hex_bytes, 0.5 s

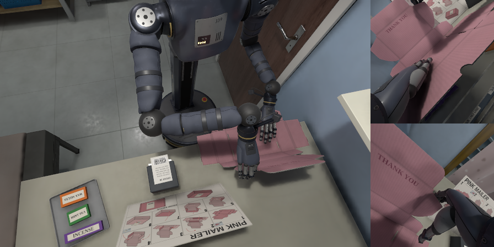R 255 734 161, 1 100 -1, 21 -1 -98, 96, tips 15 -12 123, 21 106 124, 4 106 125, -13 107 121, -28 104 102. L 433 962 384, -3 95 -32, 12 32 94, 29, tips 55 -104 74, 27 -143 97, 5 -154 101, -17 -144 98, -39 -123 85. Base. Camera 1739, 3 92 39, 100 -4 0

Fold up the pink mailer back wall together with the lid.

80F4227A3800800800000800800800800800800800800800800800800800800800800800800800800800DAE8008008008008008008008008007F87EC7F2800800800800800800
